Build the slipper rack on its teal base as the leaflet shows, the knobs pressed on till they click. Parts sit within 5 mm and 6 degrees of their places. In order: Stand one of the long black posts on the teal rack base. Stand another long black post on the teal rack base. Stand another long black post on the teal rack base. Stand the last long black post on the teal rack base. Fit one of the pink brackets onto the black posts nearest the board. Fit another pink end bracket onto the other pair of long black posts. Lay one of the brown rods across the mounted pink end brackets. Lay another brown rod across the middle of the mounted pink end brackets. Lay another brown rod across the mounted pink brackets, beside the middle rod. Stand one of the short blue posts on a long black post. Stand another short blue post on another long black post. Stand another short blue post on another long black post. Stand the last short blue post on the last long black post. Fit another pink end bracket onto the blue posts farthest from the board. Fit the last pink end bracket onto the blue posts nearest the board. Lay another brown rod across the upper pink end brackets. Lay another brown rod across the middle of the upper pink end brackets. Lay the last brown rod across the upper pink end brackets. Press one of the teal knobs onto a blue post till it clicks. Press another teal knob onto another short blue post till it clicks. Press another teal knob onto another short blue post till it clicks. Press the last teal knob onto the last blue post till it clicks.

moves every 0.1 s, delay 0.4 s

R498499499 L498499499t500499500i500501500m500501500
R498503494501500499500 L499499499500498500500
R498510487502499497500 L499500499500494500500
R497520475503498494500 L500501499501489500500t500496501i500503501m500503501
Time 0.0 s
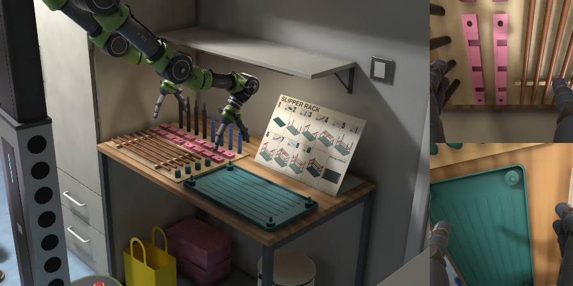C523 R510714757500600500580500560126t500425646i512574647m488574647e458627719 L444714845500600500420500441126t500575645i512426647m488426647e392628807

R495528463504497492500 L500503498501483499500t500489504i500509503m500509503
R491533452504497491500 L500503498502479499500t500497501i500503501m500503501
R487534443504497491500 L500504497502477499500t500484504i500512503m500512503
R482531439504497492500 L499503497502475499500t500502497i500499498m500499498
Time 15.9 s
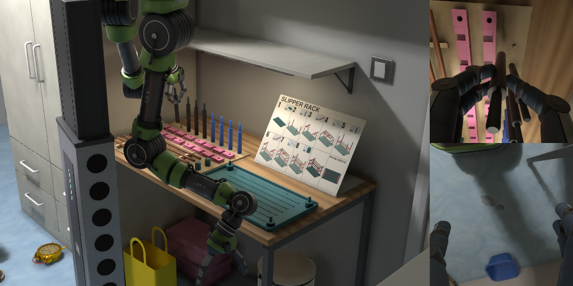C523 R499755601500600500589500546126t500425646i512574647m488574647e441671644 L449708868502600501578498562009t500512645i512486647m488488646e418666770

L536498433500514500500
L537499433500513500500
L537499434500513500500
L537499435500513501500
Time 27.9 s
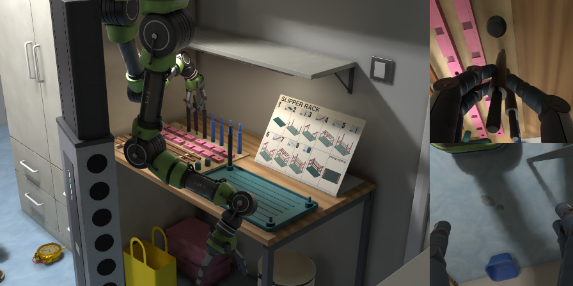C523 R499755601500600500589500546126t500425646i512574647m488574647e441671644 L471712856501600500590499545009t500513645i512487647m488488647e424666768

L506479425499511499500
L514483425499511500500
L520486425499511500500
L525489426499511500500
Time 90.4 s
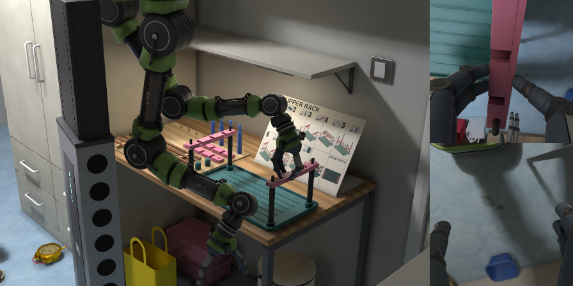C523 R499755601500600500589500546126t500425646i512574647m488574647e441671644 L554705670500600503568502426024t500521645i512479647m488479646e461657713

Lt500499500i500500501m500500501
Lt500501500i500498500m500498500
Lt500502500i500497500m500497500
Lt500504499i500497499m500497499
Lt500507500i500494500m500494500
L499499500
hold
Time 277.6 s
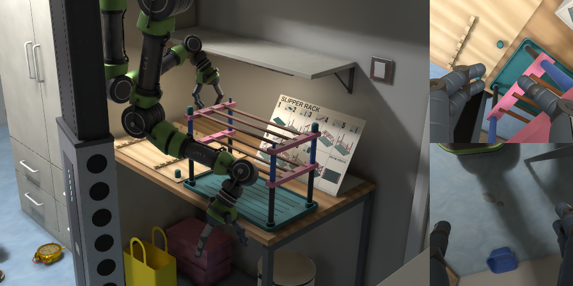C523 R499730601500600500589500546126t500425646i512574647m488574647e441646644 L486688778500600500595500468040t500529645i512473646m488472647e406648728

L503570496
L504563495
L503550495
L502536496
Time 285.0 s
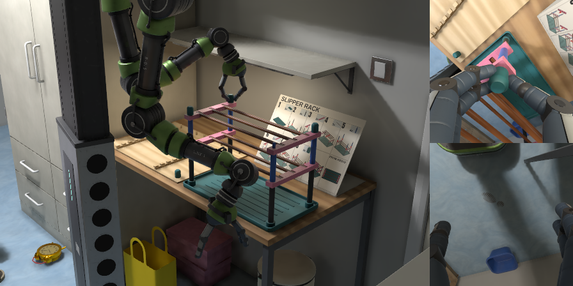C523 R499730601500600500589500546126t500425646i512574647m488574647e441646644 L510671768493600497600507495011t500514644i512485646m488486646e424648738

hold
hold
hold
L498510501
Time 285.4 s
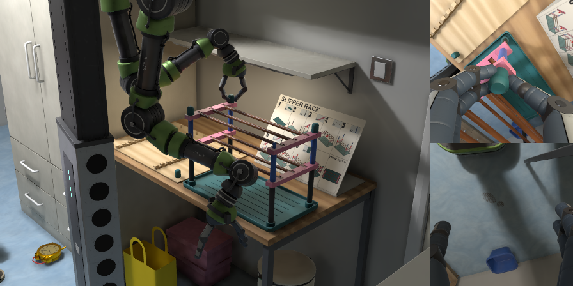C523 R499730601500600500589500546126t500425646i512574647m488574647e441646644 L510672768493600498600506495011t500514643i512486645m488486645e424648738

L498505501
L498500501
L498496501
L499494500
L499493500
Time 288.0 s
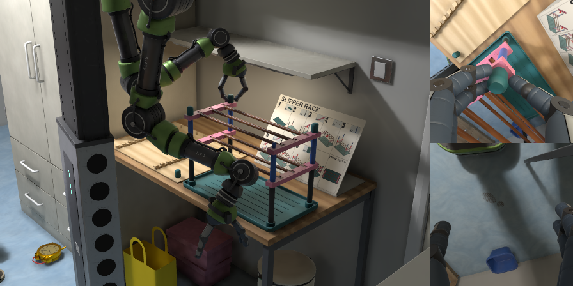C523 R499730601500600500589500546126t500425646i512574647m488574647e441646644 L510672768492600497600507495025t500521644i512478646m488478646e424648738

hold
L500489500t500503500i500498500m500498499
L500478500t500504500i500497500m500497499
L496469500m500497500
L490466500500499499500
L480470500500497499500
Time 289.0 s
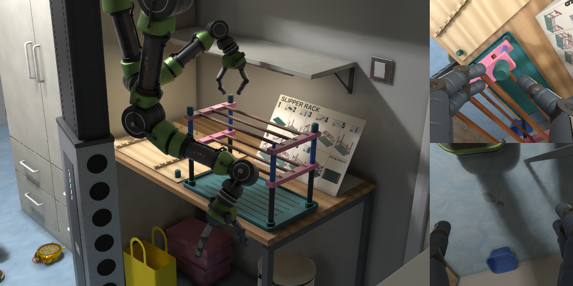C523 R500730601500600500589500546126t500425646i512574647m488574647e441646644 L508662769493600497600507496039t500529645i512473646m488472647e426647739

L450538496501492498500
L451549494501492498500
L454556491501492499500
L458560488502493499500
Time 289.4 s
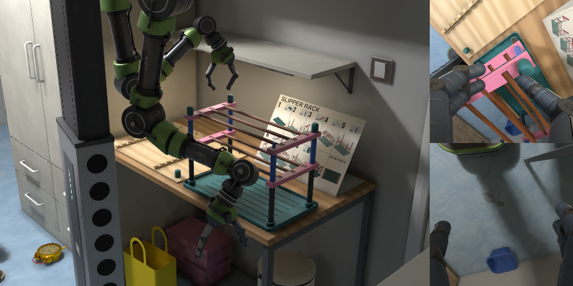C523 R499730601500600500589500546126t500425646i512574647m488574647e441646644 L496662768496600498600504503040t500529645i512472646m488472647e414649734

L462562486502494499500
L465564484501495499500
L468565483501495499500
L469566481501496499500
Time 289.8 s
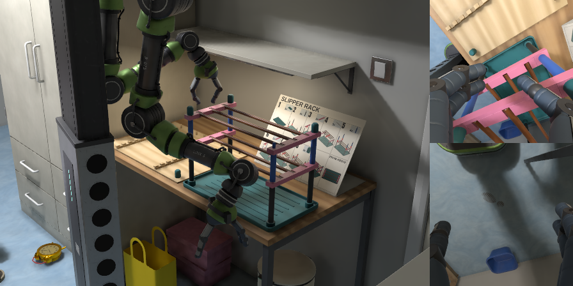C523 R499730601500600500589500546126t500425646i512574647m488574647e441646644 L482678766498600498599502512040t500529645i512472646m488472647e395647722

L470566480501497499500
L471566480501497499500
L472566480
L474562481
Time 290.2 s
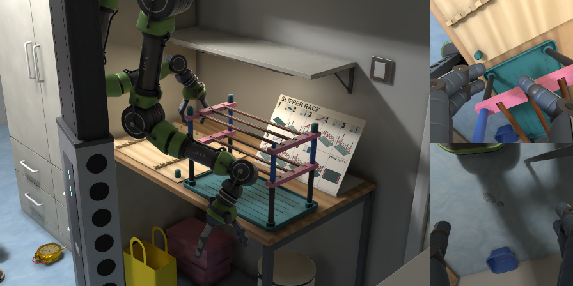C523 R499730601500600500589500546126t500425646i512574647m488574647e441646644 L472698761499600499598501517040t500529645i512472646m488472647e381642714

L476556483500499500500
L482544487
L486532490
L492519494
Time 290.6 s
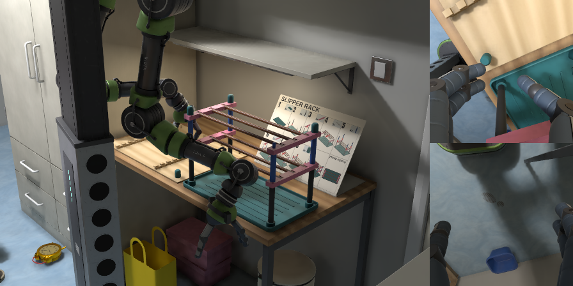C523 R499730601500600500589500546126t500425646i512574647m488574647e441646644 L463719755500600500598500520040t500529645i512472646m488472647e374638712

hold
hold
hold
hold
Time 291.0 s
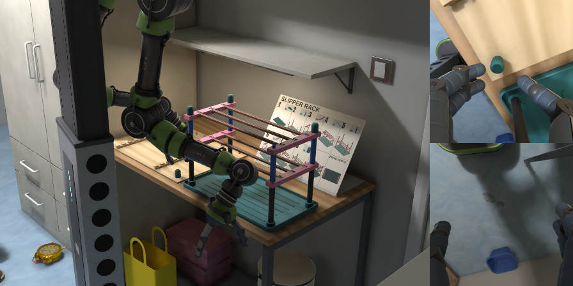C523 R499730601500600500589500546126t500425646i512574647m488574647e441646644 L458730751500600500598500520040t500529645i512472646m488472647e372638712

hold
hold
L500500500
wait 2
L500507500t500498500i500501500m500502500
L500515500500499499500t500493498i500505499m500506498
L500522500t500498500i500501500m500502500
L500526501t500491498i500507499m500507499
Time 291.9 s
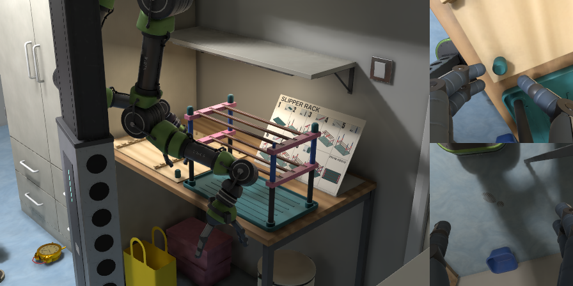C523 R499730601500600500589500546126t500425646i512574647m488574647e441646644 L458731751500600500598500520040t500529645i512472646m488472647e372638713

L500525501t500499501i500502501m500501501
L500521500t500497501i500503501m500504501
L500513500t500498502i500503501m500503501
L500507500t500496500i500505500m500505500
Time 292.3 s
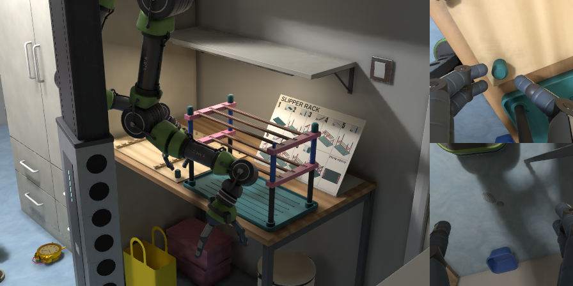C523 R499730601500600500589500546126t500425646i512574647m488574647e441646644 L458737751500600500598500521032t500524645i512475646m488476646e374639714

Lt500495500i500505500m500506500
Lt500495500i500505500m500506500
Lt500495500i500505500m500505500
Lt500499500i500505500m500506500
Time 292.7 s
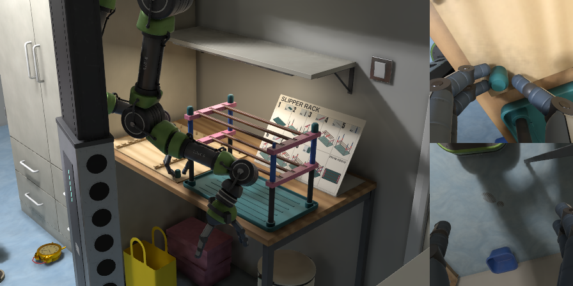C523 R499730601500600500589500546126t500425646i512574647m488574647e441646644 L458742751501600500598499521023t500520646i512480647m488481647e376640715

Lt500495498i500504499m500505498
Lt500485493i500511495m500512495
L500498500t500475487i500517492m500517491
L500490500t500474486i500519491m500519491
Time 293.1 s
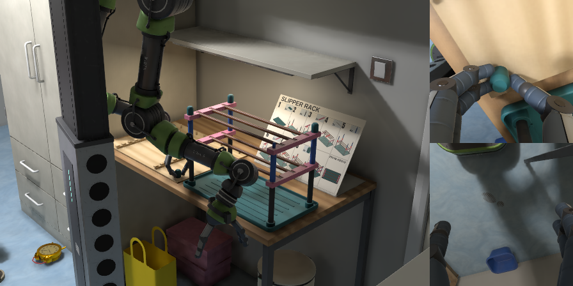C523 R499730601500600500589500546126t500425646i512574647m488574647e441646644 L458742751501600500598499521016t500517646i512484647m488485647e376640715

L498479498500501500500t500476488
L493468494500504499500
L488459488500507498500
L482451481500511497500
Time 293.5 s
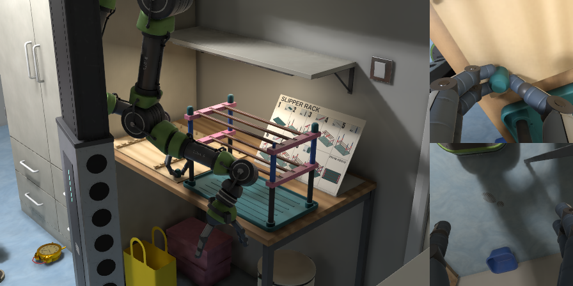C523 R499730601500600500589500546126t500425646i512574647m488574647e441646644 L458742751501600500598499521011t500514644i512485646m488487646e376640715

L480443475500515496500
L482438471500517496500
L487435468500519496500
L495435465500520496500
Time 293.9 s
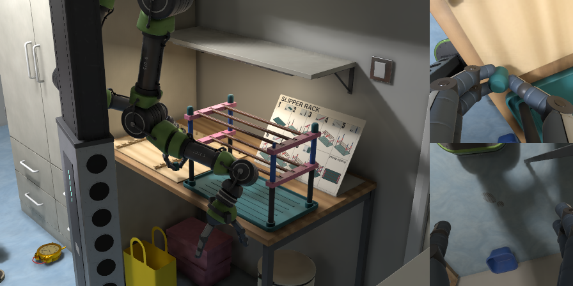C523 R499730601500600500589500546126t500425646i512574647m488574647e441646644 L456731748502600500599498516011t500514644i512485646m488487646e369636711

L503436462501521497500
L514440461501521497500
L524444460501521498500
L535450460500520499500
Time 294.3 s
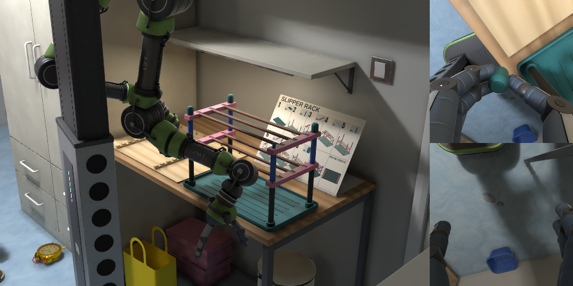C523 R499730601500600500589500546126t500425646i512574647m488574647e441646644 L451711739506600500600494496011t500514644i512485646m488487646e355626711

L543455459500519500500
L549459457500518501500
L551462456501517501500
L553466456501517501500t500478490i500520491m500520491
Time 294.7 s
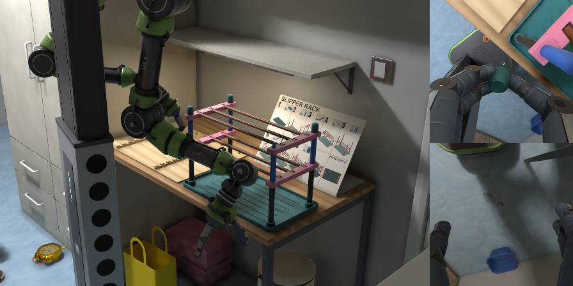C523 R499730601500600500589500546126t500425646i512574647m488574647e441646644 L457693727509600499596491474011t500514644i512485646m488487646e350626735

L553468456501516501500
L554471456501514501500
L555474456500513502500
L556477455500512502500
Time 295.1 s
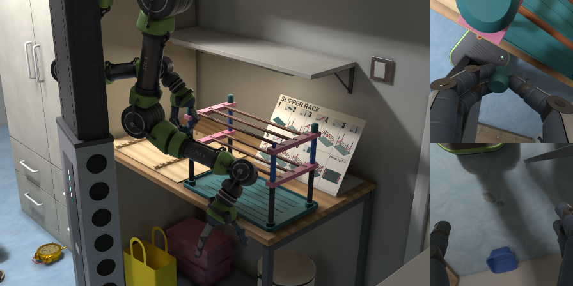C523 R499730601500600500589500546126t500425646i512574647m488574647e441646644 L473681714508600499590493456011t500514644i512485646m488487646e370638743

L557479454500511502500
L557481454501510502500
L557482454501509502500
L557483454500509502500
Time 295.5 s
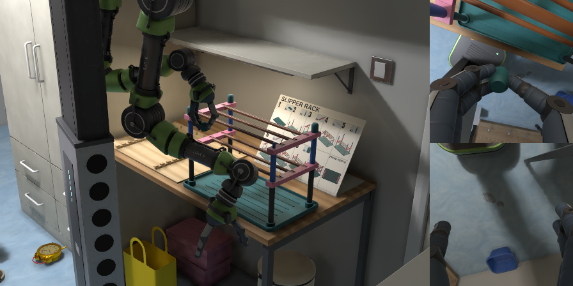C523 R499730601500600500589500546126t500425646i512574647m488574647e441646644 L490673700506600499582495443011t500514644i512485646m488487646e396647738

L557484454500508501500
L557485454500508501500
L556486454500507501500
L553487457500507501500
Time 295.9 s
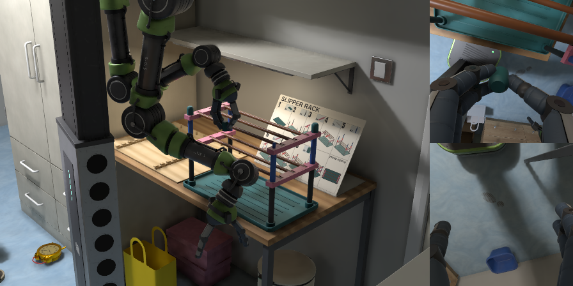C523 R499730601500600500589500546126t500425646i512574647m488574647e441646644 L508668686503600499576497435011t500514644i512485646m488487646e421648729

L547488461500506501500
L537490469
L527493478500503500500
L515495487
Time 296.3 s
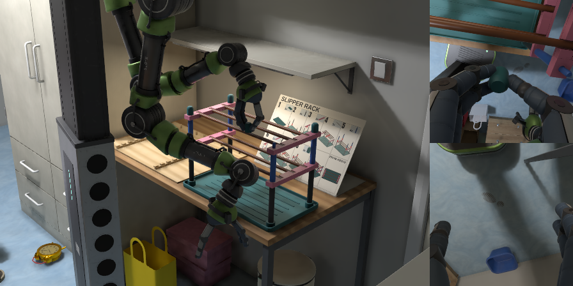C523 R500730601500600500589500546126t500425646i512574647m488574647e441646644 L526664672501600500570499429011t500514644i512485646m488487646e441643718

hold
hold
hold
hold
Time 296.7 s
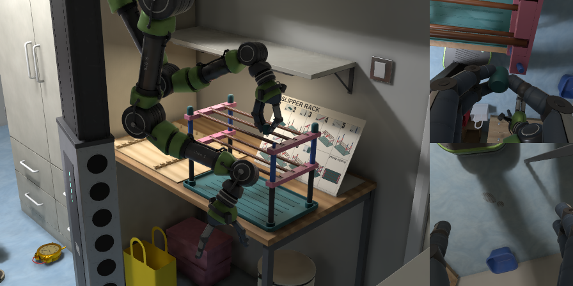C523 R500730601500600500589500546126t500425646i512574647m488574647e441646644 L536662663500600500567500426011t500514644i512485646m488487646e452637712

hold
hold
hold
L497499501
hold
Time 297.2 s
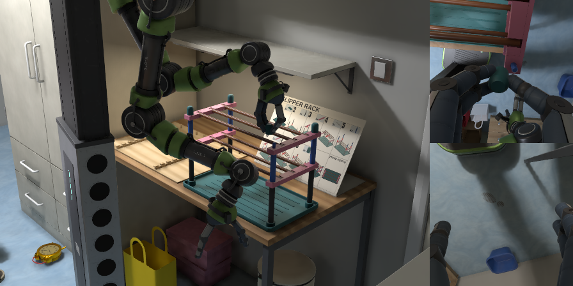C523 R500730601500600500589500546126t500425646i512574647m488574647e441646644 L537661663500600500567500426011t500514644i512485646m488487646e453637712

hold
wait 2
L503502495502500502500
L508505489503500503500
L511508486504500504500
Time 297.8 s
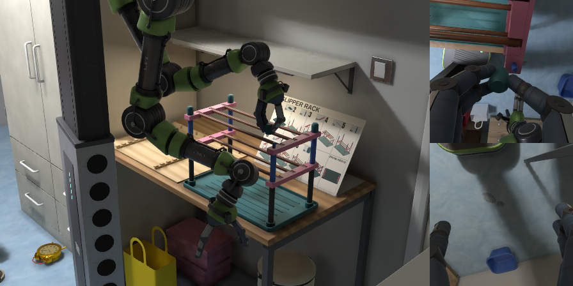C523 R499730601500600500589500546126t500425646i512574647m488574647e441646644 L537661663500600500567500426011t500514644i512485646m488487646e453637712

L511510486504500503500
L507511490503500502500
L503511494
L500513498t500479490i500521490m500520490
L498514500
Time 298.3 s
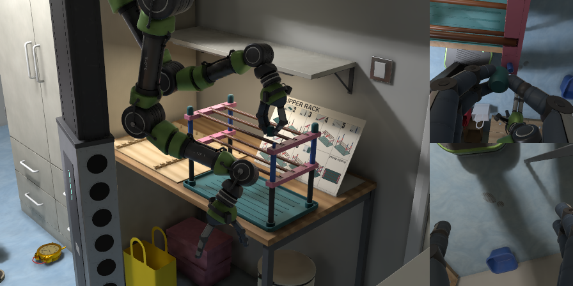C523 R500730601500600500589500546126t500425646i512574647m488574647e441646644 L539663660497600503567504426011t500514644i512485646m488487646e457633709

L498516501
L498514500
L499511500
hold
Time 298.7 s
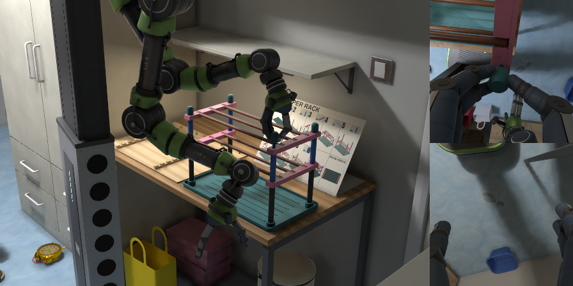C523 R500730601500600500589500546126t500425646i512574647m488574647e441646644 L541667658495600505567507426011t500514644i512485646m488487646e458633708

hold
L498501501
hold
hold
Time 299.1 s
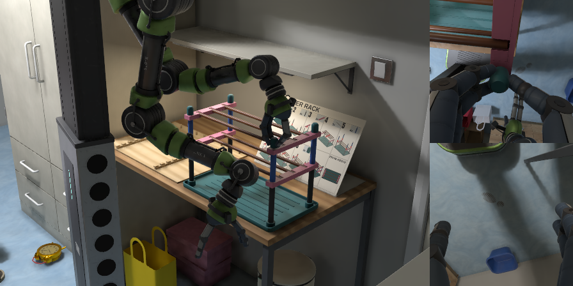C523 R500730601500600500589500546126t500425646i512574647m488574647e441646644 L541671658495600505567507426011t500514644i512485646m488487646e457633708

L498506501
L499510500
L498514500
L498516501
L497517502t500477488i500518492m500518492
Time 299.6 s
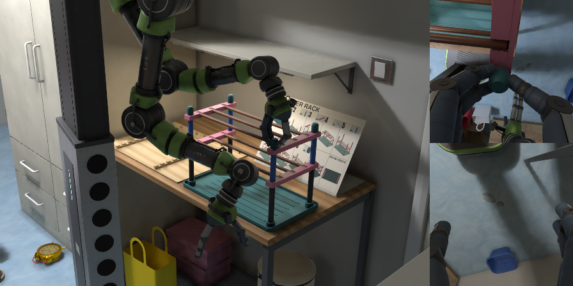C523 R499730601500600500589500546126t500425646i512574647m488574647e441646644 L541671658496600505567506426011t500514644i512486646m488487646e457633708

hold
hold
hold
L497510502
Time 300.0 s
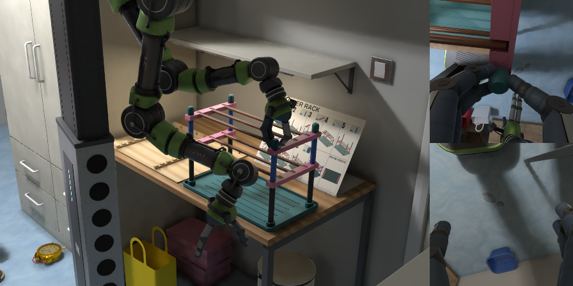C523 R499730601500600500589500546126t500425646i512574647m488574647e441646644 L541672657497600504567505426011t500514643i512485645m488487645e457633708

L497505502
L497500502
L498496502
L498494502
L498493501
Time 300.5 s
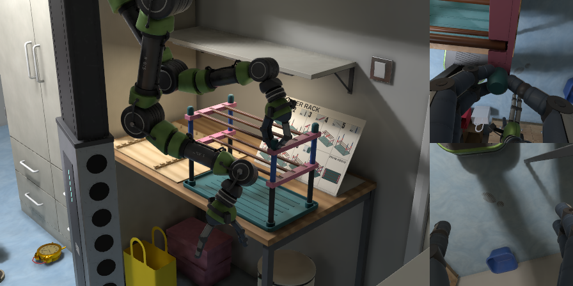C523 R499730601500600500589500546126t500425646i512574647m488574647e441646644 L541672657496600505567506426011t500513643i512484645m488486645e457633708

hold
hold
hold
hold
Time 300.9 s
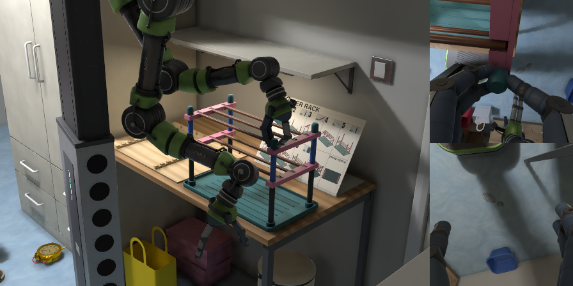C523 R500730601500600500589500546126t500425646i512574647m488574647e441646644 L541672658495600505567507426011t500513643i512484646m488486646e457633708

hold
hold
hold
hold
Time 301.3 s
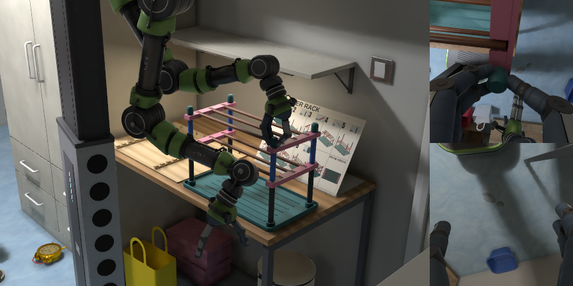C523 R499730601500600500589500546126t500425646i512574647m488574647e441646644 L541671658495600505567507426011t500513643i512484646m488486646e457633708

hold
hold
hold
hold
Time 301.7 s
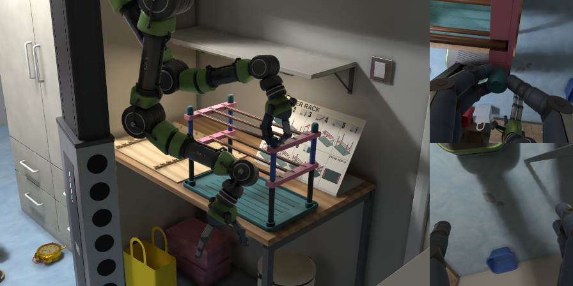C523 R500730601500600500589500546126t500425646i512574647m488574647e441646644 L541671658495600505567507426011t500513643i512484646m488486646e457633708

hold
L498502501
L498504501t500484493i500516494m500516494
L498504501t500494498i500505498m500505498
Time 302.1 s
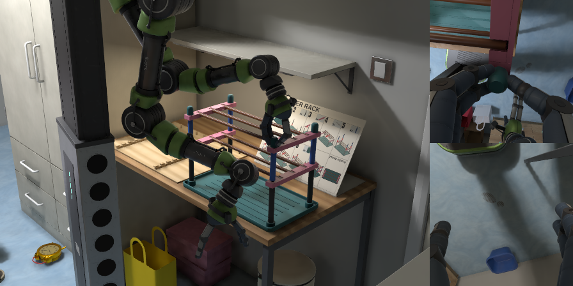C523 R500730601500600500589500546126t500425646i512574647m488574647e441646644 L541671658495600505567507426011t500513643i512484646m488486646e457633708

Lt500501500i500499500m500499500
Lt500502500i500498500m500498500
Lt500503500i500497500m500497500
Lt500504500i500496500m500496500
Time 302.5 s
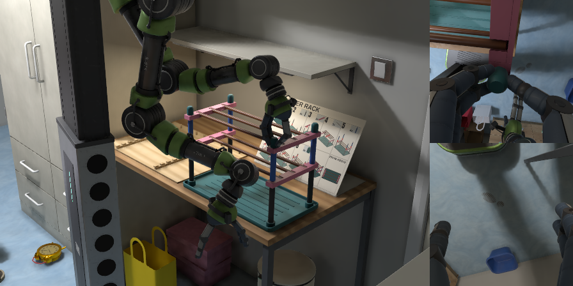C523 R500730601500600500589500546126t500425646i512574647m488574647e441646644 L541671658496600505567507426012t500513643i512484646m488486646e457633708

Lt500508501i500494500m500492500
hold
Lt500506501
Lt500503501
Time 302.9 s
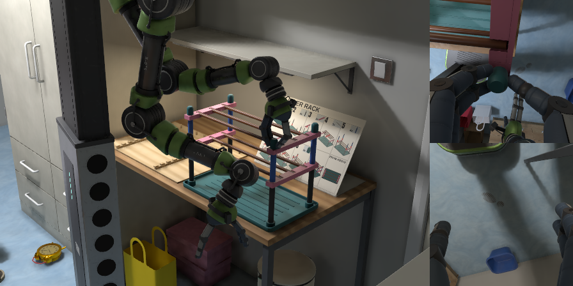C523 R499730601500600500589500546126t500425646i512574647m488574647e441646644 L541672658496600505567507426018t500516643i512481646m488483646e457633708

Lt500502501
Li500500501
hold
hold
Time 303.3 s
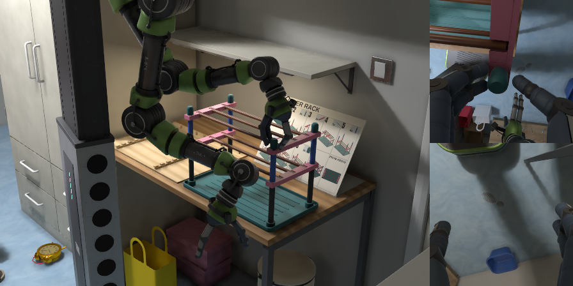C523 R500730601500600500589500546126t500425646i512574647m488574647e441646644 L541672658496600505567507426032t500524645i512476646m488476646e457633708

L499490500t500503500i500498500m500498500
L499480500t500505500i500496500m500496500
L500465500t500508500i500492500m500492500
L499455500t500504500i500496500m500496500
L499450500t500510500i500490500m500490500
L498451500t500504500i500496500m500496500
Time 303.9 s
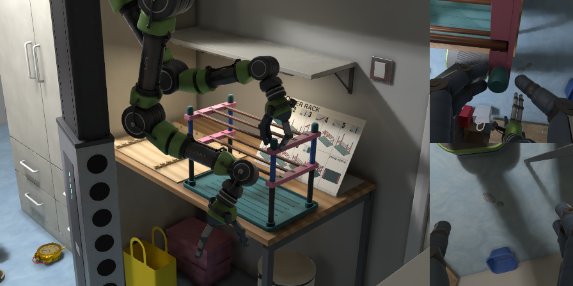C523 R500730601500600500589500546126t500425646i512574647m488574647e441646644 L541670658496600505567507426037t500527645i512474647m488474646e458633708

L499458500t500511500i500489500m500489500
L499468500
L498480501i500493500m500493500
hold
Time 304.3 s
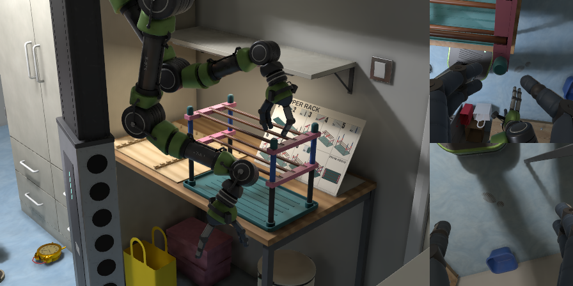C523 R500730601500600500589500546126t500425646i512574647m488574647e441646644 L541656658496600505567507426054t500536645i512466647m488465646e461630706

L498496501
hold
hold
hold
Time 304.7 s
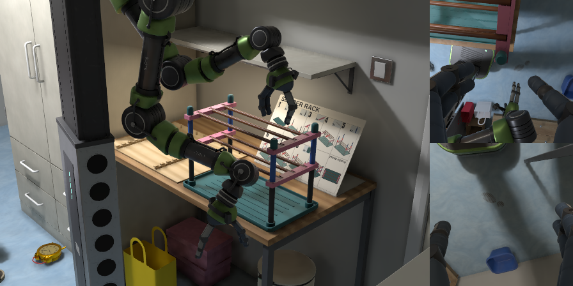C523 R500730601500600500589500546126t500425646i512574647m488574647e441646644 L541648658496600505567507426068t500543645i512458647m488458646e463628705

hold
hold
hold
hold
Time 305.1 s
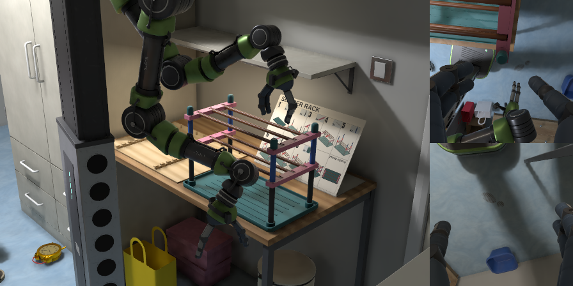C523 R499730601500600500589500546126t500425646i512574647m488574647e441646644 L541648658496600505567507426069t500544645i512458647m488458646e463628705

hold
hold
hold
hold
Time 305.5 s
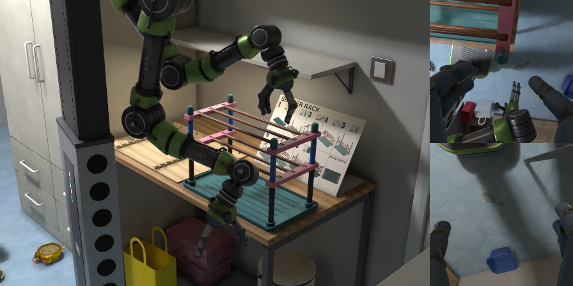C523 R500730601500600500589500546126t500425646i512574647m488574647e441646644 L541648658496600505567507426069t500544645i512458647m488458646e463628705

done
